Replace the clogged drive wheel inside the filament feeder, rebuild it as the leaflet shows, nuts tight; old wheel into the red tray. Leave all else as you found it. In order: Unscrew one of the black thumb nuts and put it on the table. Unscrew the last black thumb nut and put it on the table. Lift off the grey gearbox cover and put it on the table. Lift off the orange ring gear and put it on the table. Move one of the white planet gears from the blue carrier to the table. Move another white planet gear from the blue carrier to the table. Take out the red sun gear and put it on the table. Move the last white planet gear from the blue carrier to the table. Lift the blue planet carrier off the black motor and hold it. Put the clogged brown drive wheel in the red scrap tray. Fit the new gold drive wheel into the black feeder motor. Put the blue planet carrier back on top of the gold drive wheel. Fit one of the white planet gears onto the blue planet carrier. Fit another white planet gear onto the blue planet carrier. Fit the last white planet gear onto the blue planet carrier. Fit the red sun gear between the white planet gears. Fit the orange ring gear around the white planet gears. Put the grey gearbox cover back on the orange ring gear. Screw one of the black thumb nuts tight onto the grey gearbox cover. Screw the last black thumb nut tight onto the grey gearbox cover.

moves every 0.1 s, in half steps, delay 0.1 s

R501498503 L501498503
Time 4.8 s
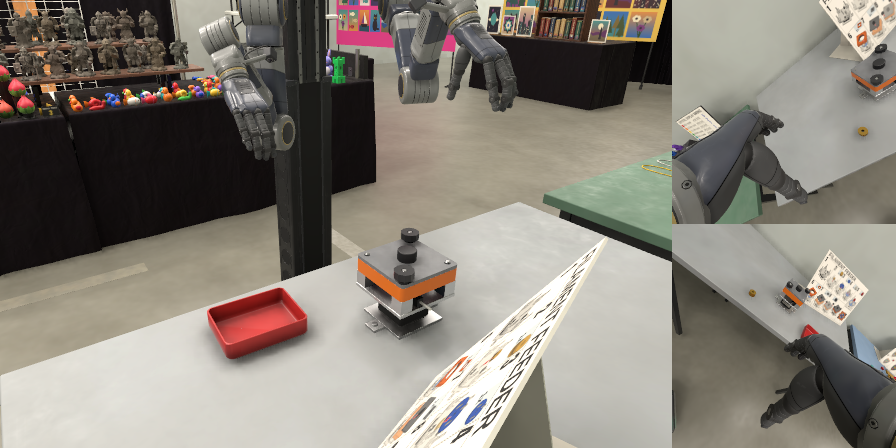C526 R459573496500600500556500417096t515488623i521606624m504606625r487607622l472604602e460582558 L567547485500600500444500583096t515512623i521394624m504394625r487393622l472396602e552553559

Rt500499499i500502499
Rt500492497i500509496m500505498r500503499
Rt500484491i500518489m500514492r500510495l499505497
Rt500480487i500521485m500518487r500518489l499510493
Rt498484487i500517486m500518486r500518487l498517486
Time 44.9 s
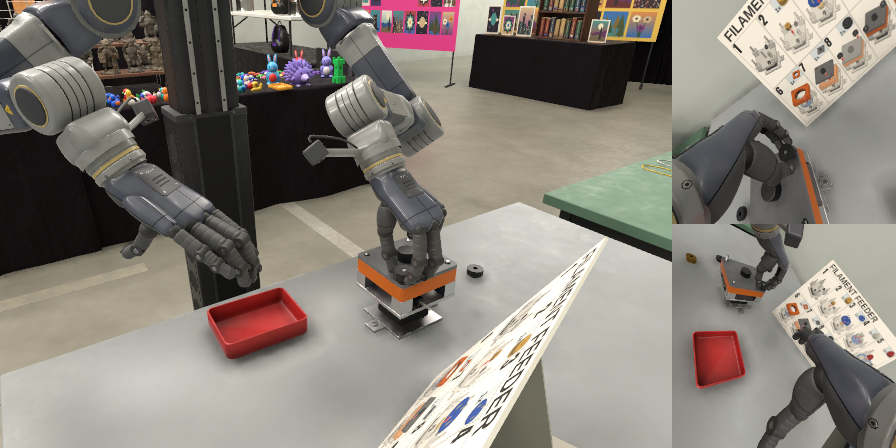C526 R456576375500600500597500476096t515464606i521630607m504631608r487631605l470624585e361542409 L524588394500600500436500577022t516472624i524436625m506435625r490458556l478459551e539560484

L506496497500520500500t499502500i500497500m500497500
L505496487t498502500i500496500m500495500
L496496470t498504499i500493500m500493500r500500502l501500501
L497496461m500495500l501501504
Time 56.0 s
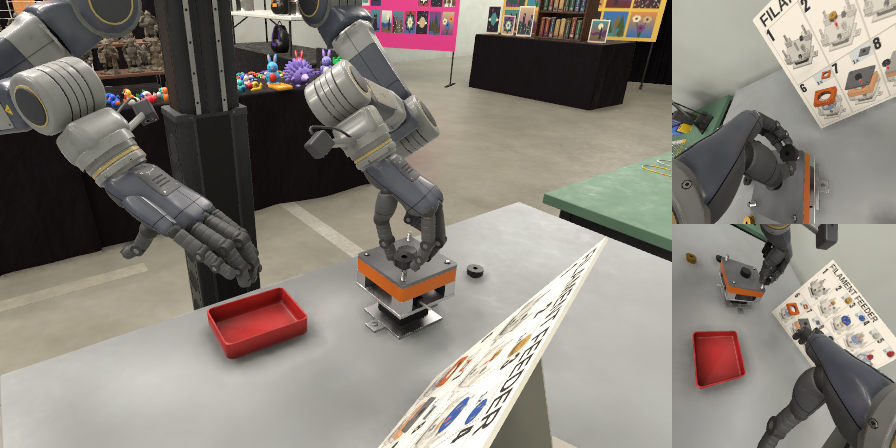C526 R456576375500600500597500476096t515464606i521630607m504631608r487631605l470624585e361542409 L525582394501600500412501547020t515473624i524437626m505440624r490458556l478459551e534558473

L512492502499510502500
L529486502499522502500e527496522
L543490501496530502500e533498535
L552498502496534502500e530502545
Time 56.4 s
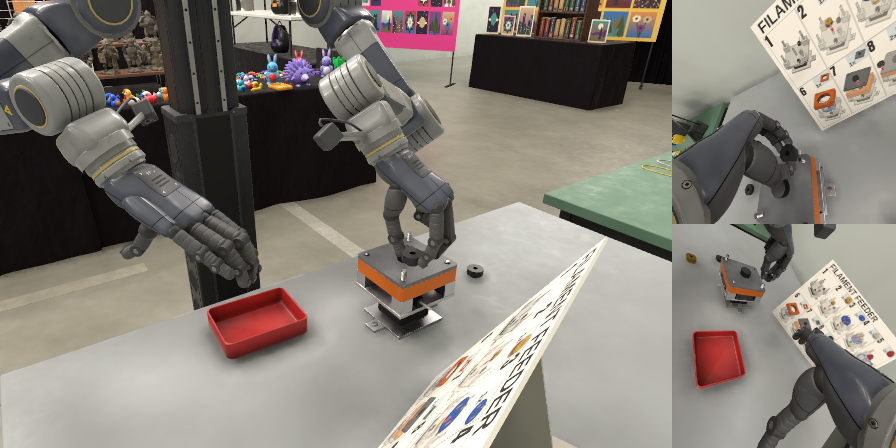C526 R456576375500600500597500476096t515464606i521630607m504631608r487631605l470624585e361542409 L530580393499600499419500559020t515473624i524437626m505440624r490458556l478459551e539557478

L555504501498534503500e526502547
L555510501499534502500
L553514500497534501500
L550518501497536501500
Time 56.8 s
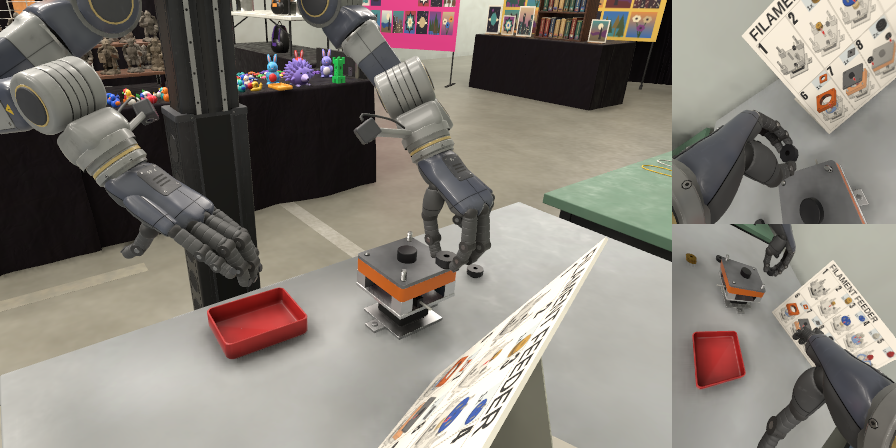C526 R456576375500600500597500476096t515464606i521630607m504631608r487631605l470624585e361542409 L542583393497600498437500578020t515473624i524437626m505440624r490458556l478459551e544558487

L547524502500536500500
L546530501500534500500i498516494m501509496r500499499l500499499
L541534500498534499500
L536540502498534499500
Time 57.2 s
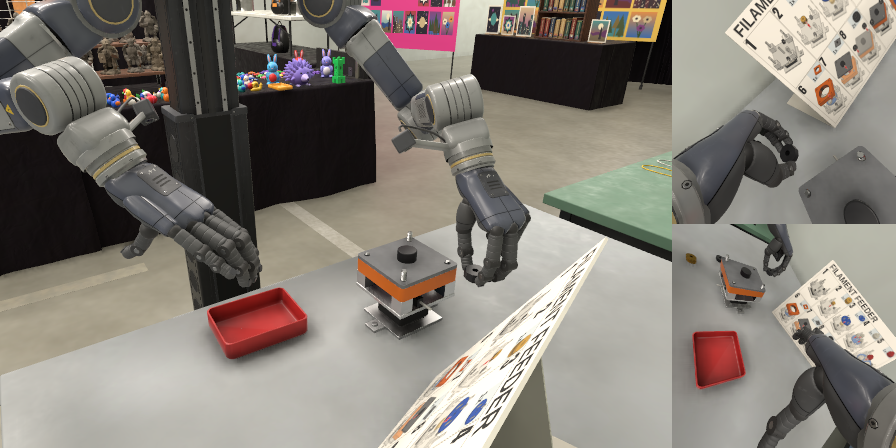C526 R456576375500600500597500476096t515464606i521630607m504631608r487631605l470624585e361542409 L552589393497600499461500592019t514473624i525437625m506440625r490457556l478458551e547558494

L529544502500534500500
L524546502500536500500e514490508
L518550501500536500500e512490502
L513552501497534501500e505494496
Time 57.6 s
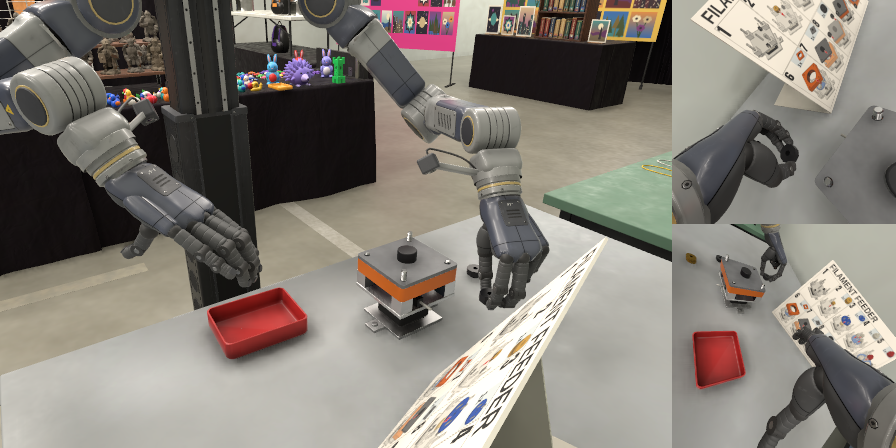C526 R456576375500600500597500476096t515464606i521630607m504631608r487631605l470624585e361542409 L558600393497600501487499599019t514473624i525438625m507440625r490457555l478458551e549556496

L509552500497534501500t505476492m499509497
L505550503500534500500
L502544504500524500500
L501534503498512499500t504482495i497512496m500507497
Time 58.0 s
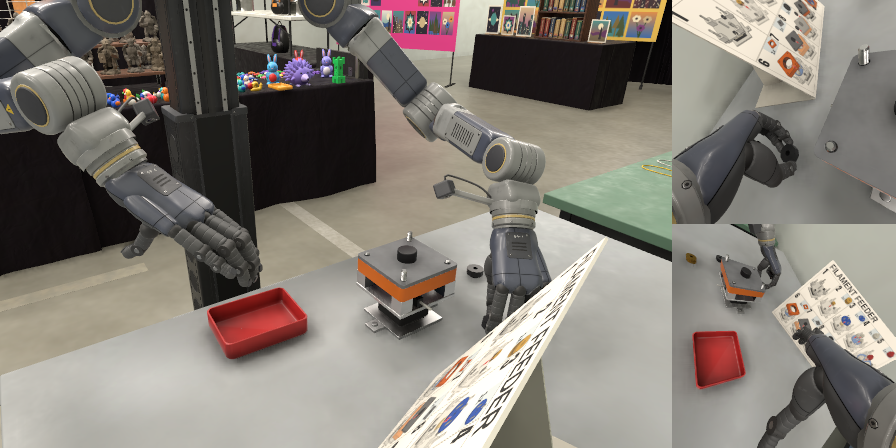C526 R457576375500600500597500476096t515464606i521630607m504631608r487631605l470624585e361542409 L559611392496600501510499600020t515473624i525437625m506440625r490457555l478458551e549555493

L499520502t501494499i499504499m500502499
Lt499501500i500499500m500499500
L499500502t499502500i500498500m500497500
Lt499502500i500497500m500496500
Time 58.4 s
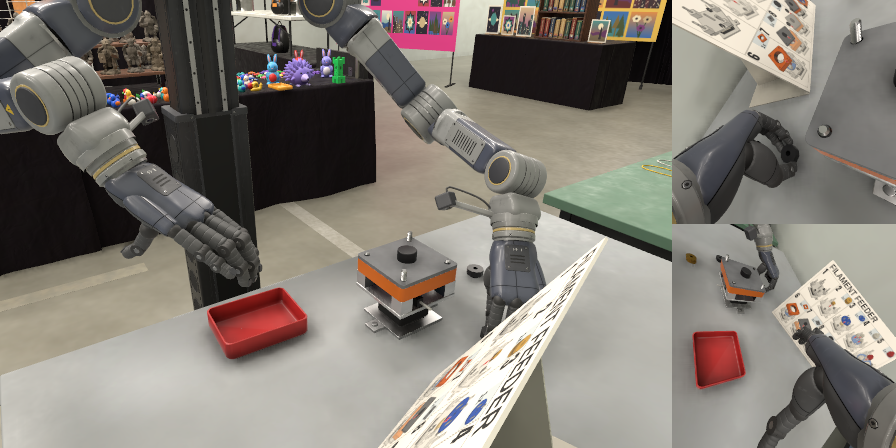C526 R456576375500600500597500476096t515464606i521630607m504631608r487631605l470624585e361542409 L559614392497600500511500599024t515476624i525436626m506439625r490457555l478458551e548556493

Lt500503500i500496500m500496500
Lt500506500i500492500m500490500r500502504l501502503
Lt500503500i499494500r500501503l500501503
Lt500501500r500502507l501502506
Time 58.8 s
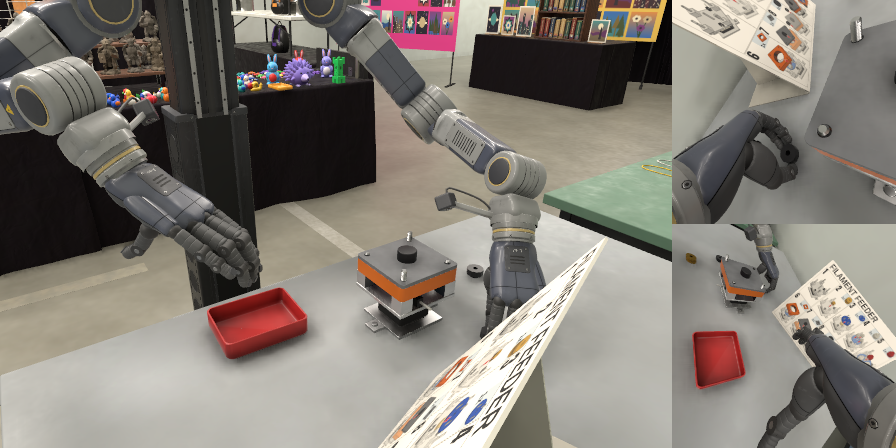C526 R457576375500600500597500476096t515464606i521630607m504631608r487631605l470624585e361542409 L559614392497600501511500599036t514480624i525429626m506429625r490459558l478459553e548556493

L499496502r500501504l500501503
L499482502l501502503
L499464502t500499500r500500502l501501503
L495440504499500497500r500500502
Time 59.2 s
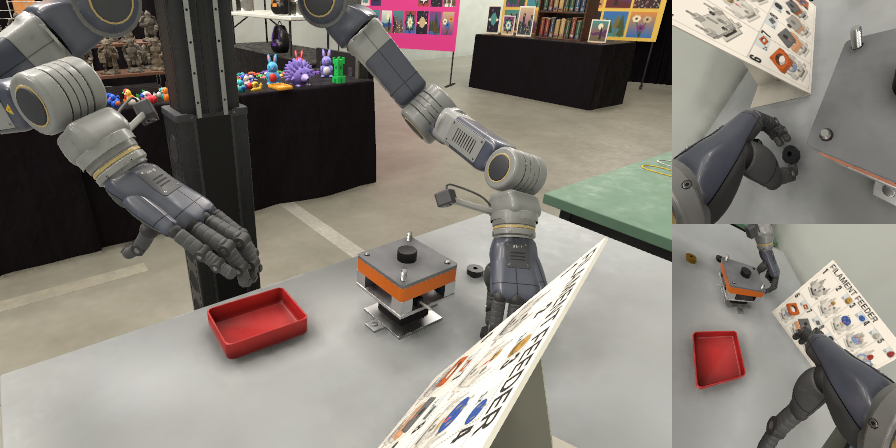C526 R457576375500600500597500476096t515464606i521630607m504631608r487631605l470624585e361542409 L559610392497600500511500599037t515480624i524428626m507427625r490460563l479461557e549555493

L489420507499502495500r500500502e521482512
L479412513r500500502l500500501e523480516
L466412520501500498500r500500502
L449422529501500498500
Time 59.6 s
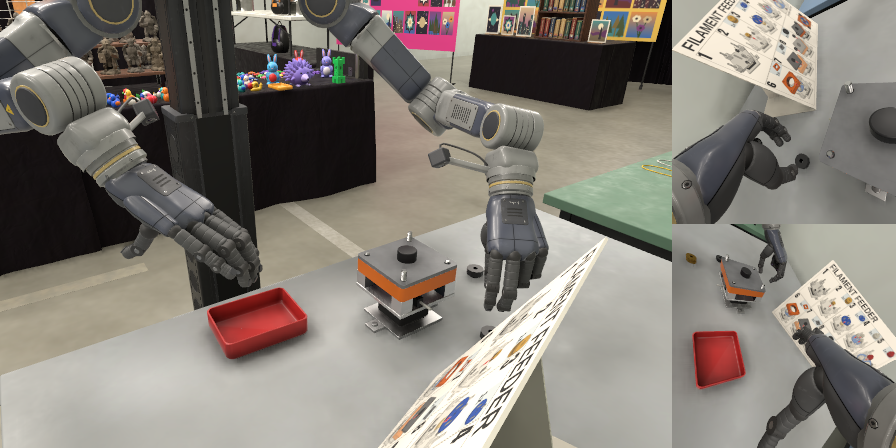C526 R457576375500600500597500476096t515464606i521630607m504631608r487631605l470624585e361542409 L554592395500600500512500599036t515479624i524428626m507427625r490460565l479461559e553552497

L436436535
L423454542
L418470543
L424484540e487516518
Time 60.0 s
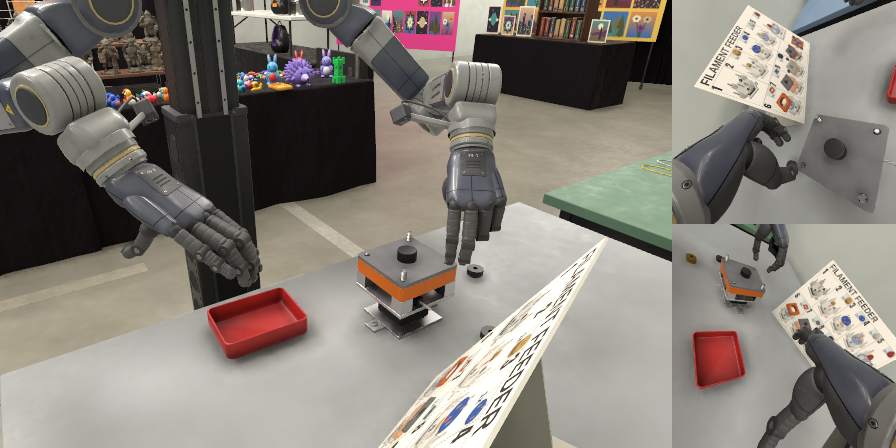C526 R456576375500600500597500476096t515464606i521630607m504631608r487631605l470624585e361542409 L539581403500600499512500599036t515479624i524428626m507427625r490460566l479461559e551555502

L436494535e489514515
L456504525e487514511
L473510515
L486510508
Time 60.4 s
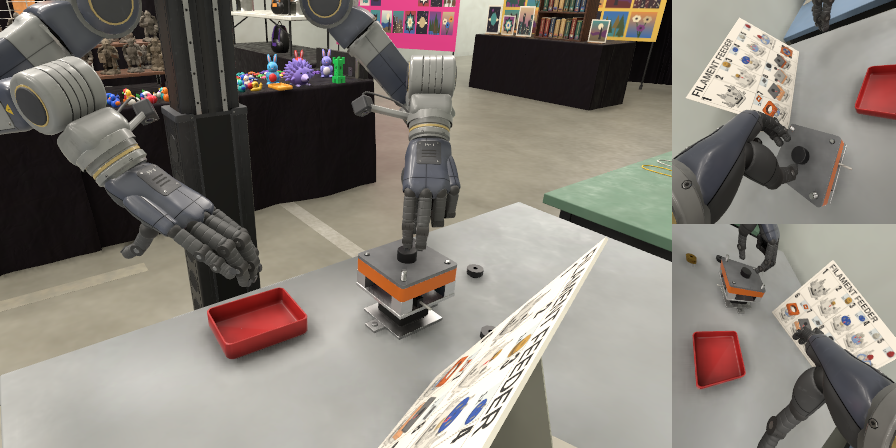C526 R456576375500600500597500476096t515464606i521630607m504631608r487631605l470624585e361542409 L528582409500600500512500599036t515479624i524428626m507427625r490460566l479461559e548559505

hold
hold
hold
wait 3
L499510502
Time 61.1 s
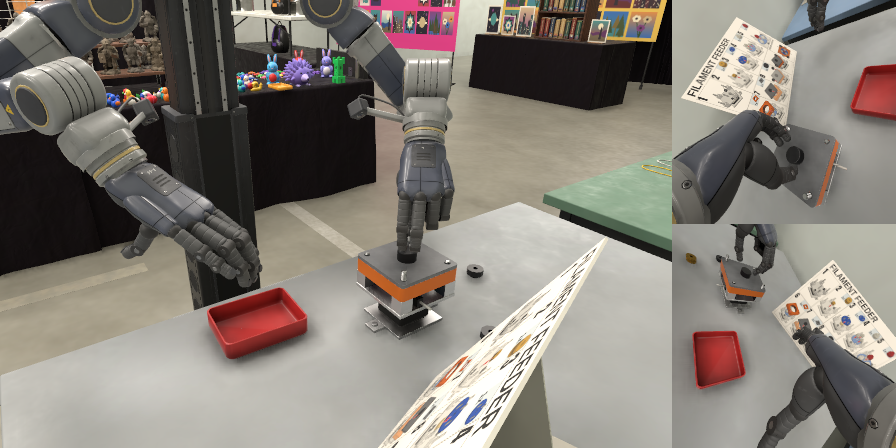C526 R456576375500600500597500476096t515464606i521630607m504631608r487631605l470624585e361542409 L528582409500600500512500599036t515479624i524428626m507427625r490460566l479461559e547559505

L500520500
L500524500
L501520503t500496500i500505500m500504500
L500512504t500495500i500506500m500505500
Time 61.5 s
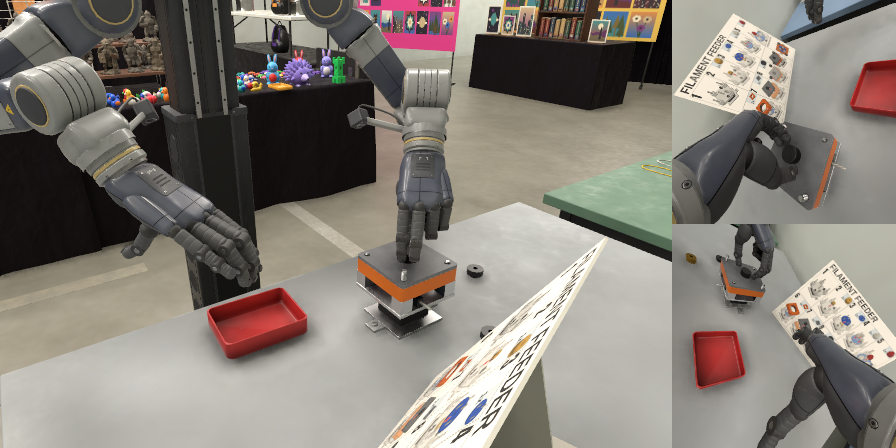C526 R456576375500600500597500476096t515464606i521630607m504631608r487631605l470624585e361542409 L528587408500600500512500599035t515478624i524429626m506428625r490460566l479461559e545561507

L501506503i500506500m500505500
Lt500496500i500506500m500505500
L499500502t500496500i500502500m500505500
Lt500501500m500505500
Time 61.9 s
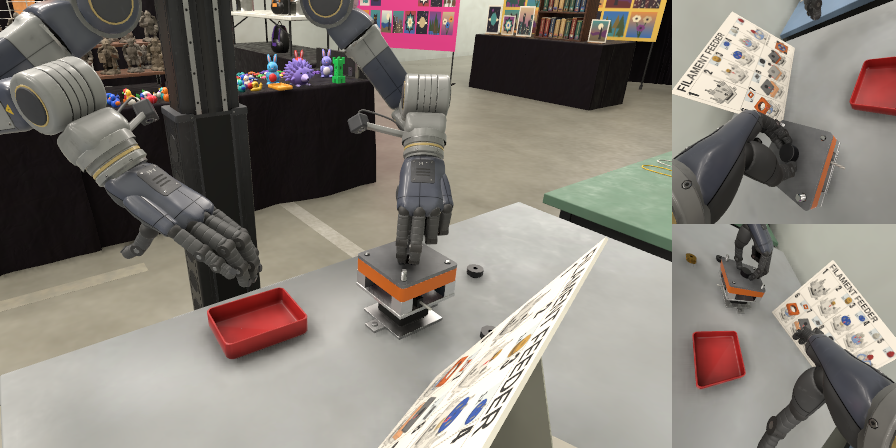C526 R456576375500600500597500476096t515464606i521630607m504631608r487631605l470624585e361542409 L528588408500600500512500599025t515474625i524434626m507435626r490460566l479461559e545561507

Lt501495499i499505499m500502499
Lt502483495i498511497m499507497r500500498l500499498
Lt502476493i498513496m499509496r500500497l501500497
Ll501499497
Lt503477493i498513496m500509496r500500497l501499497
Lt503476493i498514496m500510496r500500497
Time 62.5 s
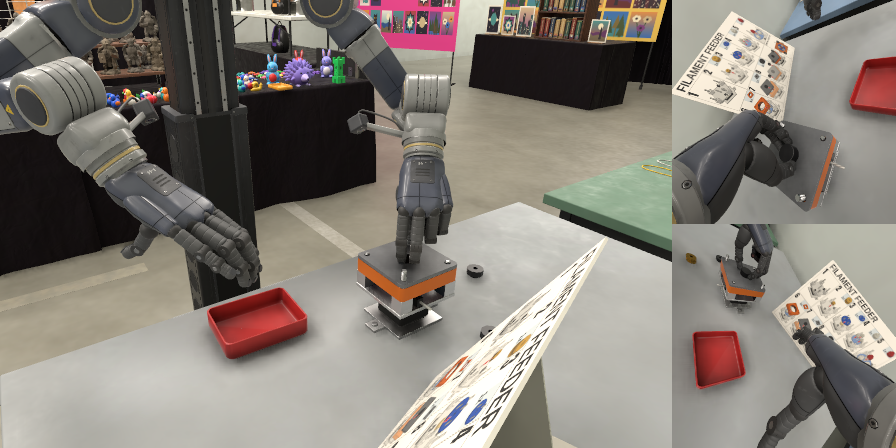C526 R456576375500600500597500476096t515464606i521630607m504631608r487631605l470624585e361542409 L528588409500600500512500599021t514473624i524436626m506436625r490460563l479461556e545561507

L499496502t503476492l500500498
R502498504t500503504i500496504m500496504r500496504l502496505 L499492502t503475492r500500497l500500498
R513498510500494500500t500511509i500488510m500488510r500488510l502495506 L499484502t503475491i498515495m500511495l500500498
R531500518500488500500t500511509m500488510r500488509l502495505 L501476503t503474491r500499497l500499498
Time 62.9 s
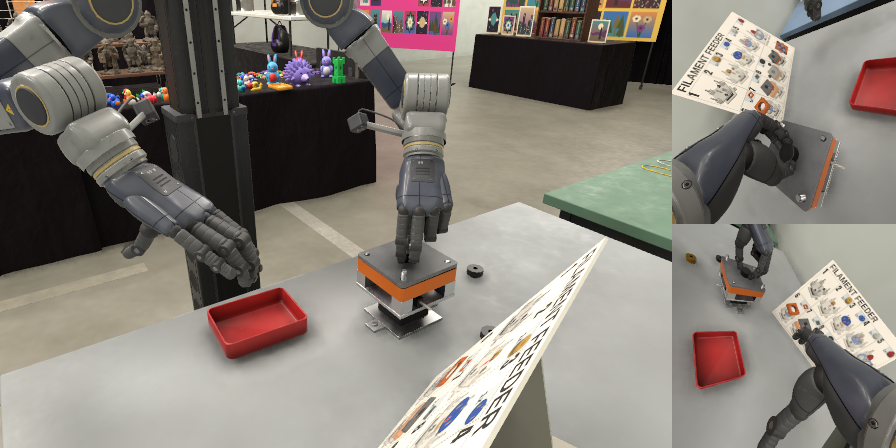C526 R457576375500600500597500477096t515466608i521628609m504628610r487629607l471621588e362542408 L528587408500600500512500599021t514472624i524436626m506436625r490460560l479460554e545561506

R553500528498484499500t501509507i500498501m500498500r500494504l501497503 L501466503l500499498
R573498537498478499500t501516508i500492503m500496500r500497502l500496504 L503460506t503472490i497517494m499512495r500499498
R584500543500474500500t500498498i500498502m500498502l500497503e564490444 L515466527t504470488i496518493m499513494r500499499l500499499
R587500545500472500500t500496497i500498502m500497503e571488444 L529478551e504496541
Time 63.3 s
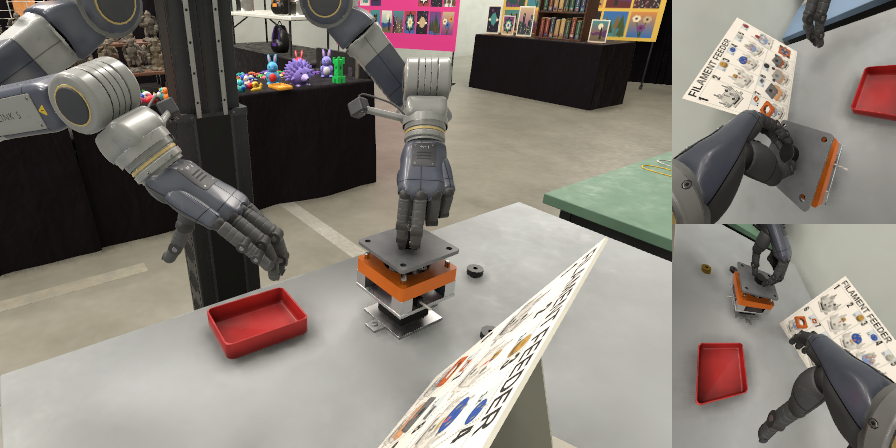C526 R470576382500600500600500491096t515481619i521617616m504620615r487619614l472616593e373541398 L528580409500600500512500599021t514472624i525436626m506436625r490459557l478459551e548558506

R590502549498470499500t500495497i500501500m500499502e580494449 L540490571r499499499e493506565
R590502549498470499500t500514505i500493503m500495501e587494457 L548498585r499499499e479512578
R589504546500472500500t500501501i500500501m500499501e590492464 L551504589e466514580
R589506546501472498500t500508503i500497501m500497501e593492470 L551510589502500501500e461512577
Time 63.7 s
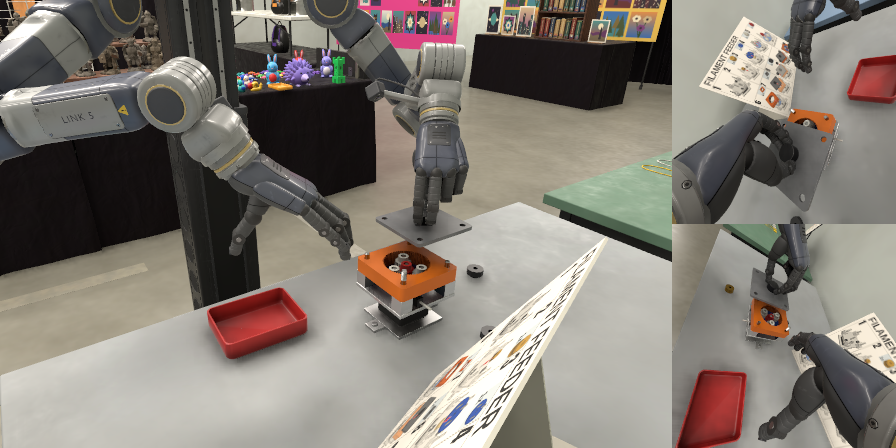C526 R490577392499600500599501514096t515483619i521614618m504616619r487618615l472615594e391539388 L538578425500600499512500599021t514472624i524436626m506436625r490458556l478458551e543561523

R589508546499472497500t500493498i500503499m500502500 L551514589e458508570
R587510545499472497500i500502499 L549518588e453506566
R585514544500472500500 L548524585e451506557
R584520543500472500500 L547532582e451506550
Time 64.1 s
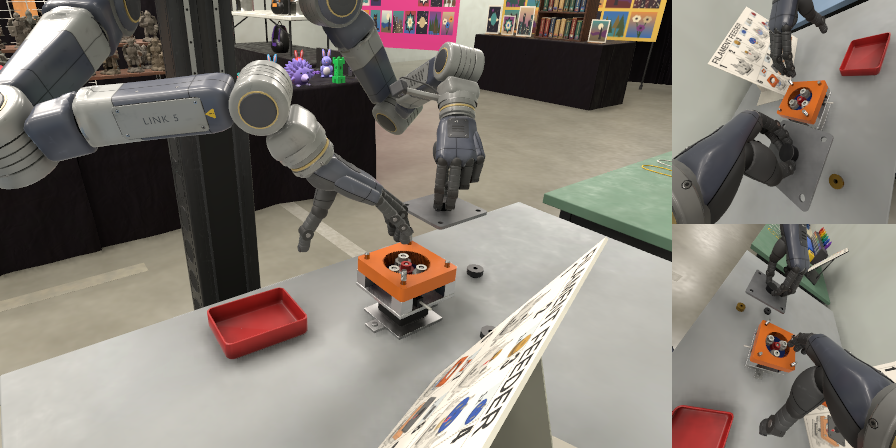C526 R510580402499600500594500535096t515478618i521616618m504617619r487618615l472615594e413537385 L549582445500600500512500599021t514472624i524436626m506436625r490458556l478458551e532563538

R573526537499474497500 L547542580e451504541
R558528531499478497500 L542550572e452506528
R533522519499486497500 L529546551e447526493
R509516508501494498500 L516538532501500498500e429556434
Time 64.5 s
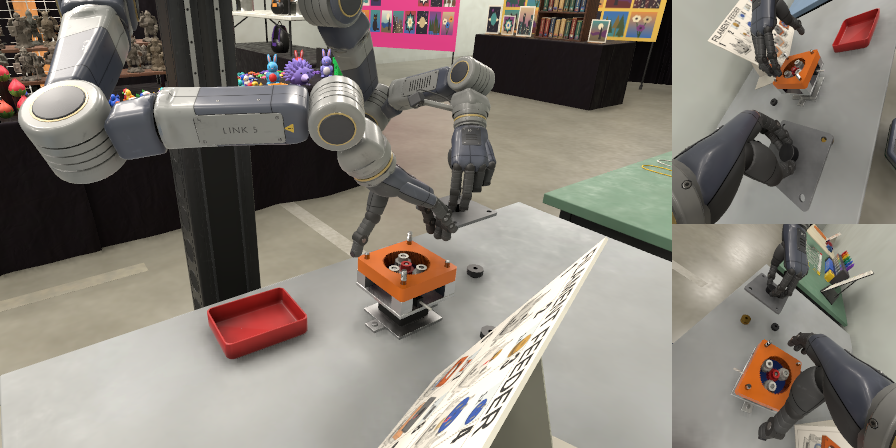C526 R526585409499600500585501552096t515477617i521617618m504617619r487618615l472615594e429537387 L560592461500600500512500599021t514472624i524436626m506436625r490458556l478458551e519566543

R499512502501496498500 L509538524e432556417
R500512500 L508540523e450534435
R502508501498498499500 L510550519e460522445
R501504503 L507562516e462518446
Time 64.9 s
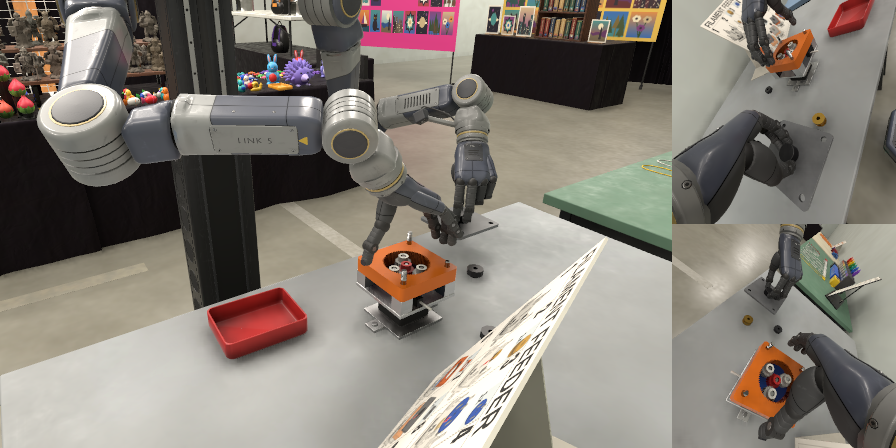C526 R527588409500600500584500554096t515477617i521617618m504617619r487618615l472615594e430538388 L563601466500600500512500599021t514472624i524436626m506436625r490458556l478458551e506575527

L501558510e470512455
L498542503t504474491i497515495m500511495r500499500e481506469
L497522501t502489497i499507498m500505498e490504481
L497506501500500500500t500501500i500499500m500499500r500501500e497502489
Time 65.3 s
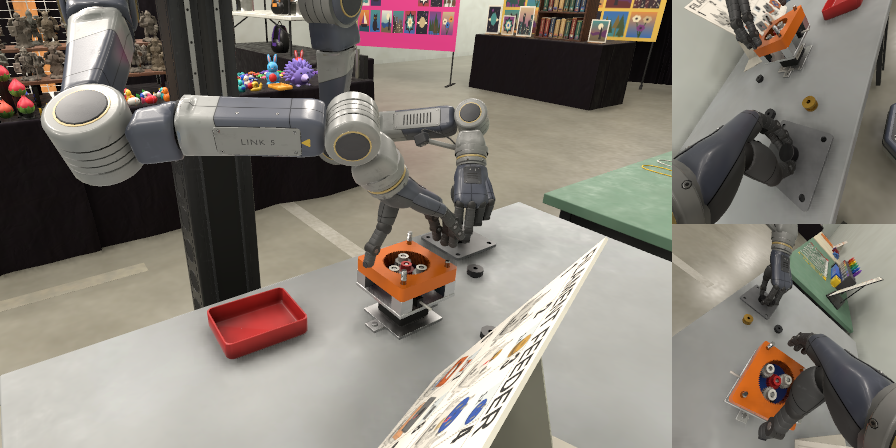C526 R527589410500600499584500555096t515477617i521617618m504617619r487618615l472615594e430538388 L563613468500600500512500599021t514472624i524436626m506436625r490457556l478458551e500577519

L497500501t500502500i500498500m500498500r500501500
Lt500502500i500497500m500497500
Lt500503500i500496500m500496500
Lt501506500i500493500m500493500r500500503l501502502
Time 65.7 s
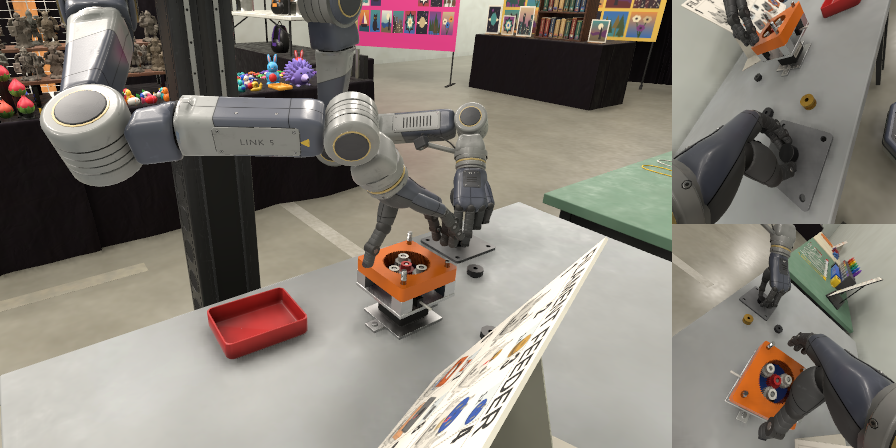C526 R527589410500600499584500555096t515477617i521617618m504617619r487618615l472615594e430538388 L563613468500600500512500599027t514475624i524433626m506433625r490458556l478458551e500578519

Lt501504500i500493499m500495500r500501504l501503503
Li499494499r500503504l500502505
Li499499499r500501506l500501504
L496498500i500501500
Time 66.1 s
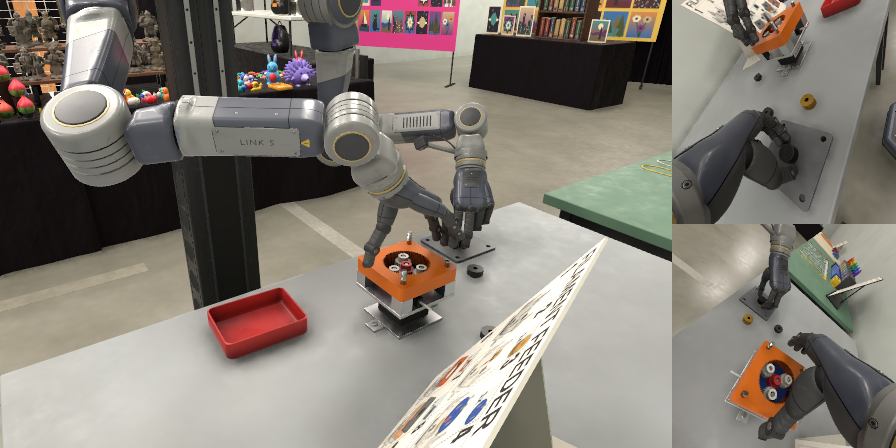C526 R527589410500600500584500555096t515477617i521617618m504617619r487618615l472615594e430538388 L563613468500600500512500599037t515479624i524426625m506428625r490460561l478461555e500578519

Ll501500502
Lr500500502l501500502
hold
Lr500500501l500500502
R497502501
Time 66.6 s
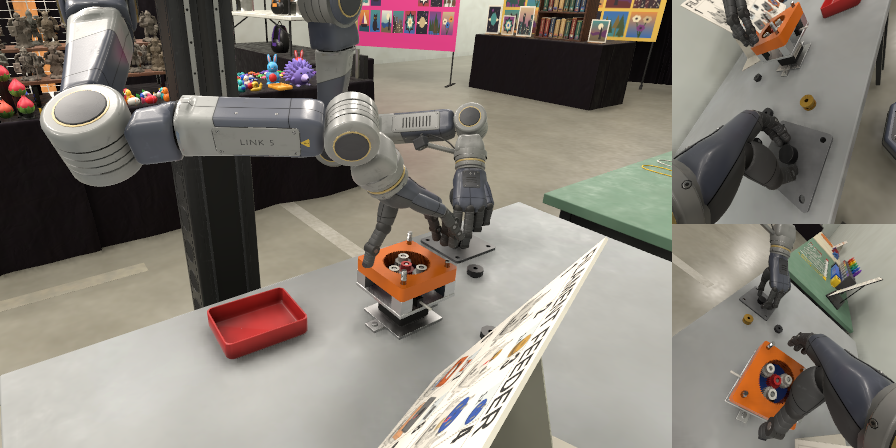C526 R527589410500600500584500555096t515477617i521617618m504617619r487618615l472615594e430538388 L563613467500600500512500599037t515479624i524427625m506428625r490460565l479461558e500578518

R496514500502498501500
R496522500
R496522502
R497518501t500505503i500495503m500495503r500495503l500495504
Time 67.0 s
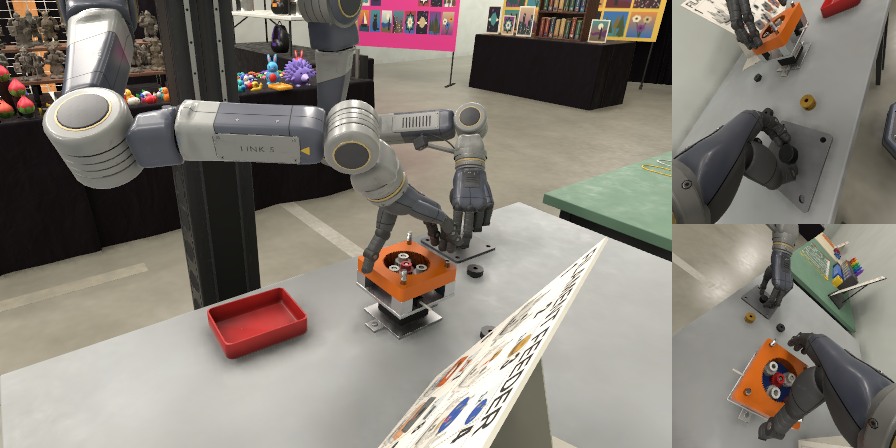C526 R527592410500600500583500555096t515477617i521617618m504617619r487618615l472615594e430540389 L563613468500600500512500599037t515479624i524427625m506428625r490460566l478461560e500578518

R497512501
Ri500495503m500495503r500495503l500495504
R497500501i500496503m500495503r500495503l500496503
Rt500504502i500496503m500495503r500496503l500496503
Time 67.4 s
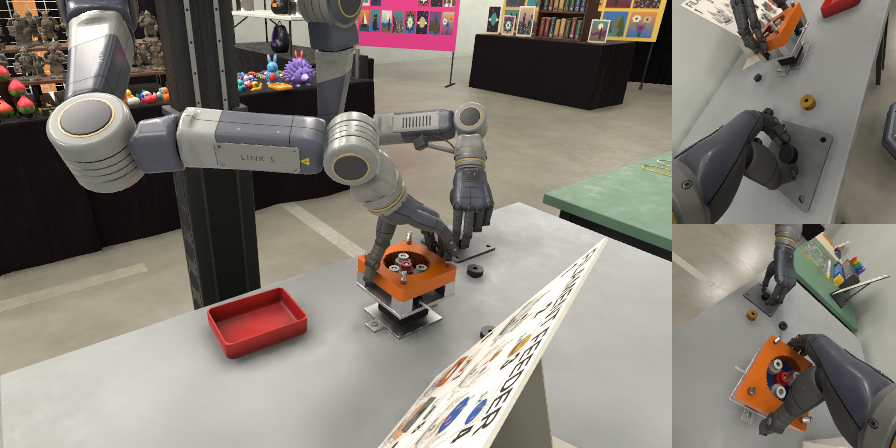C526 R527595410500600500583500555096t515482620i521612621m504612622r487613618l472610599e430541390 L563613468500600500512500599037t515479624i524427625m506428625r490460566l478461560e500578518

Rt500506503i500499501m500495503r500496503l500493504
Ri500499500m500495502r500495502l500494504
Rt500504501i500493503m500499500r500493501
Rt501518504i500486505m500496500
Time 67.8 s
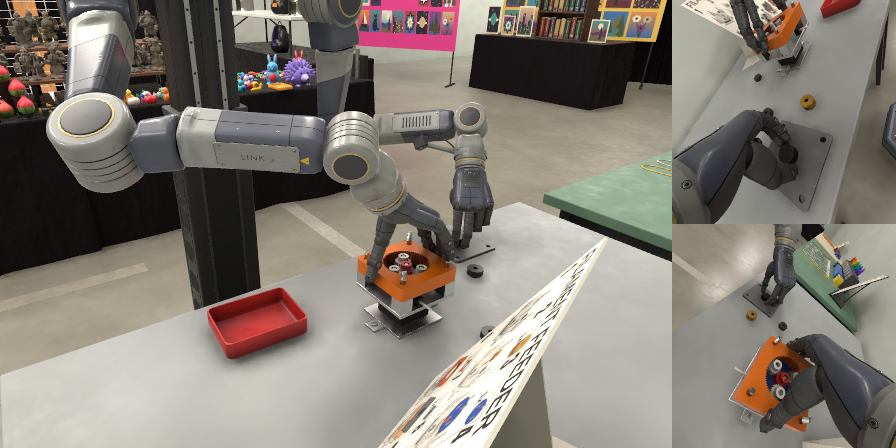C526 R527594410500600500583500555096t515483621i521612622m504608625r487608621l472602603e430541390 L563613468500600500512500599037t515479624i524427625m506428625r490460566l478461560e500578518

Rt501533505i500480506m500492501r500496501
Rt501539504i499477506m500489501r500494502
Rr500493502
Rt501538503i499476506m500488501r500493502l501499500
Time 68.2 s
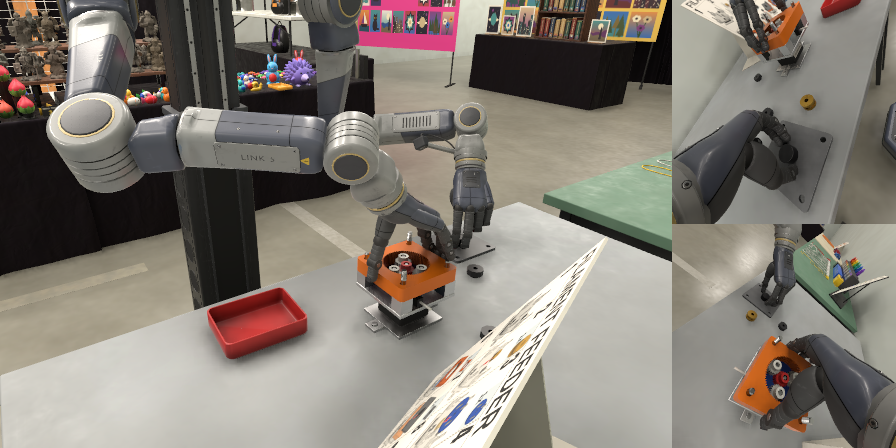C526 R527594410500600501583500556096t515487622i521610623m504607625r487607621l472601604e430541390 L563613468500600500512500599037t515479624i524427625m506428625r490460566l478461560e500578518

hold
hold
Rr500494501
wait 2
R497500501
R497496501t500537503r501495501 L497496501
R497484501 L497482501
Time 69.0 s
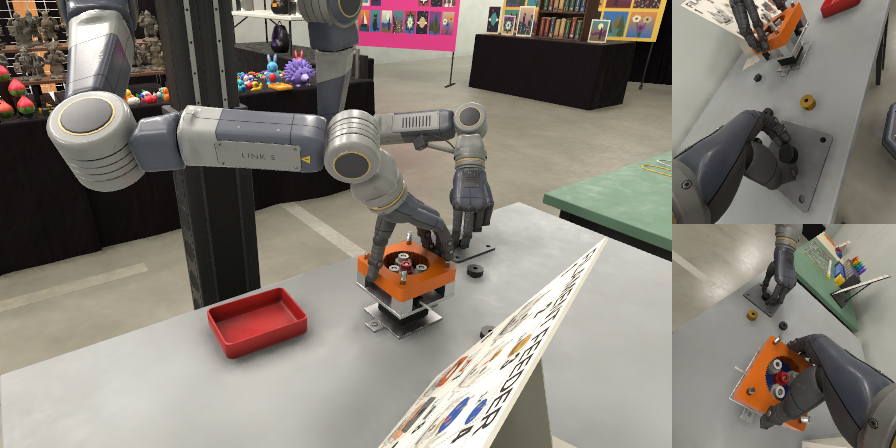C526 R527594410499600500583501556096t515487622i521610622m504608625r487608621l472600604e430541390 L563613468500600500512500599037t515479624i524427625m506428625r490460566l478461560e500578518

R497470501 L497464498t500497500i500503500m500502500e512498500
R497458501 L493442489t501493499i499503500m500503499l501500499e518498497
R497452501 L484426475500502500500t500498500i500502500m500501500l501500500e527498497
R497448501 L476428454500504500500t501492498i499504499m500504499r500500499l500500499
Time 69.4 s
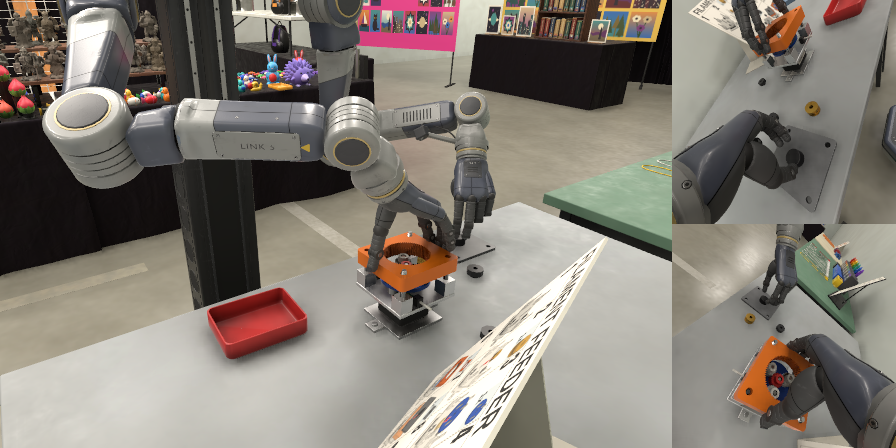C526 R527587410499600500583500556096t515487622i521610622m504608625r488608621l472600604e430537388 L562603466500600500512500599031t515475624i523430625m506430625r490460566l479461559e504577518

R495452497t499536503 L466440435t500502500i500499500m500499500r500500501l500500501
R481464477 L459454422500502500500t500502501i500499501m500499501
R462476458e465490485 L454464414500504500500m500498501r500500501
R446486437e449494485 L454474411
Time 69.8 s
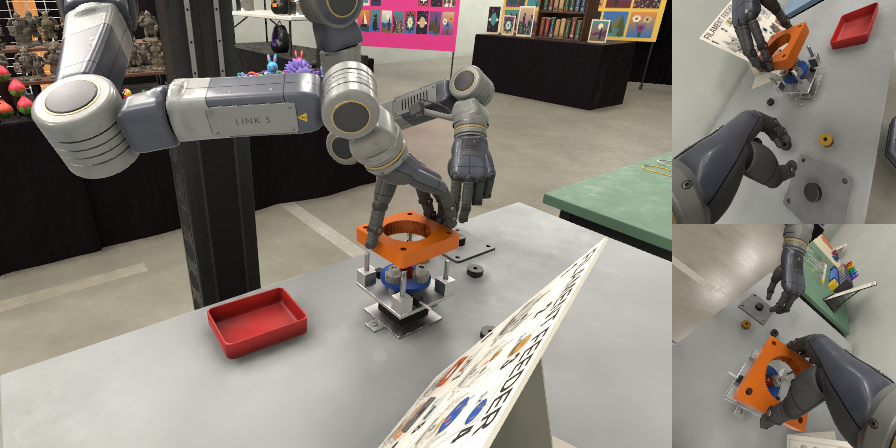C526 R524579406500600500583500555096t515487622i521610622m504608625r488608621l472600604e426534385 L555591450500600501515499599031t515476624i523429626m506429625r490460566l479461560e513576519

R435496424e443502491 L454480411498504499500
R433510420e442508497 L454486411
R435524424e449512501 L455490410497502501500
R443546435e461520508 L455494410497502501500
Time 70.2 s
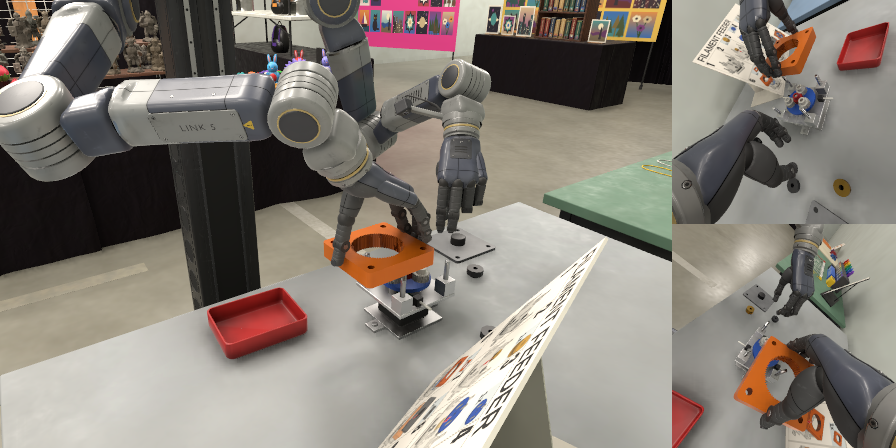C526 R510580389500600500583500555096t515487622i521610622m504608625r488608621l472600604e413536384 L545587430500600501517499598032t515477625i523429626m506429625r490460567l479461560e525573514

R453568445t498535503m501487502r500494502e472526512 L455496412498504499500
R465586460e486532517 L460500420
R477594475e498532520 L467502433
R485588489t498535503i500476506r500493502 L477506452
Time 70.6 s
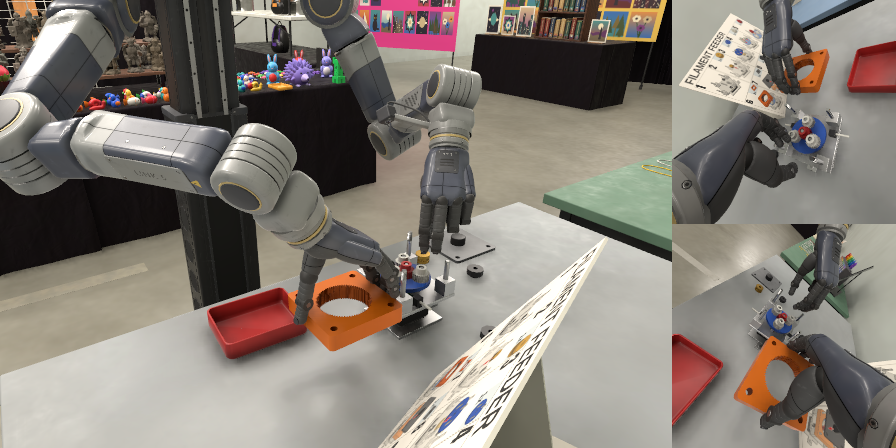C526 R501596378500600501583500555096t515487622i521610622m504608625r487608621l472600604e409543388 L535587411500600501520499598032t515477625i523429626m506429625r490460567l479461560e534568504

R493578496 L485510473499502502500
R497558501 L494510490
R499538502t498526503i499482505m500490501r500494502l500500501 L500504500498500499500
R499520502t499509502i500494502m500497500r500498501
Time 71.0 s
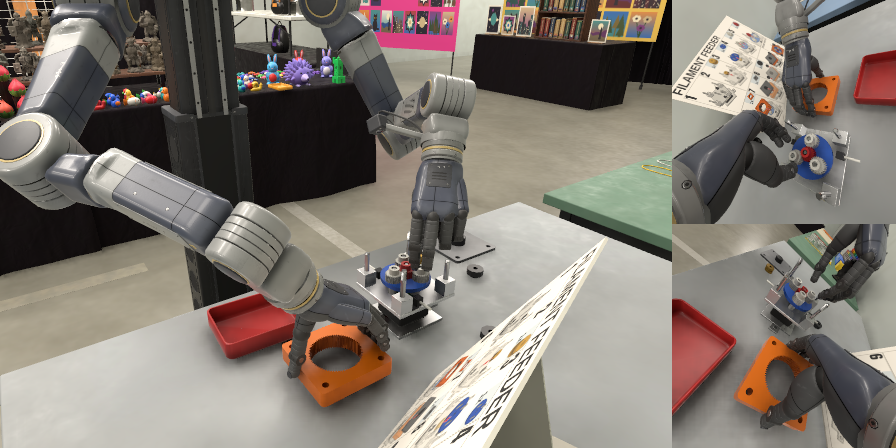C526 R500612377500600501583500556096t515487622i521610622m504608625r487608621l472600604e412548391 L533588406500600501520499598032t515477625i523429626m506429625r490460567l479461560e535568501

R499506502t500499500i500501500m500501500r500501500l500501500 L499500502
Rt500498499i500502499m500502499r500502499l500502498
Rt500498499i500503498m500503498r500503498l500504497
Rt500498499i500504497m500504497r500504497
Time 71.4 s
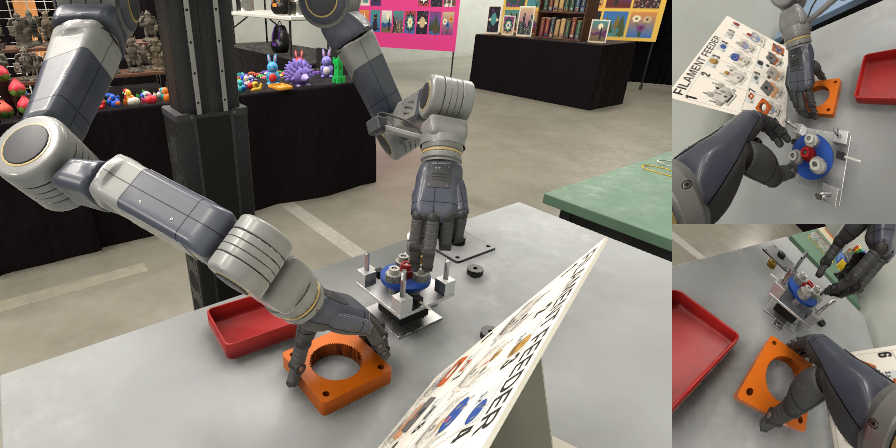C526 R500614377499600500583500555096t515484621i521612621m504610624r487610621l473601604e412548391 L533589406500600500520500598032t515477625i523429626m506429625r490460567l479461560e535568501

Rt500490495i500509493m500510493r500511492l499515489
Rt500491495i500505496m500507496r500508495
Rt500495497i500501499m500503498r500504498l499511492
Rl499504497
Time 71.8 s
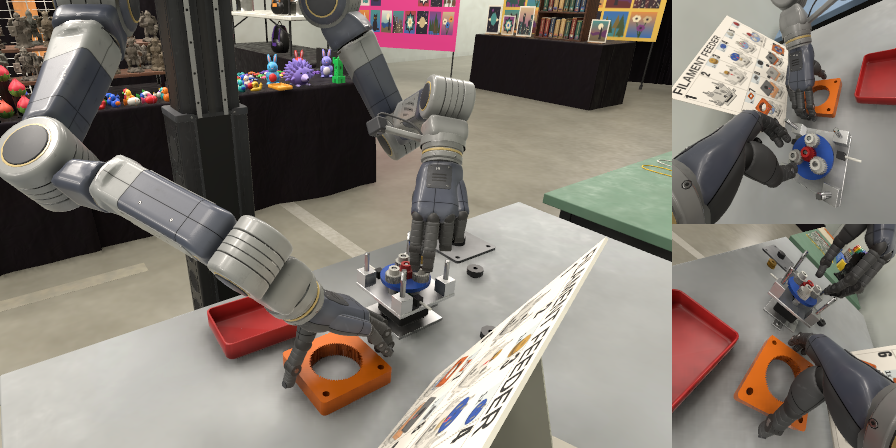C526 R500614377500600500583500555096t515476617i521619616m504618618r487619614l473612597e412548391 L533589406500600500520500598032t515477625i523429626m506429625r490460567l479461560e535568501

Rt500501500
R499500502
Rl500501499
hold
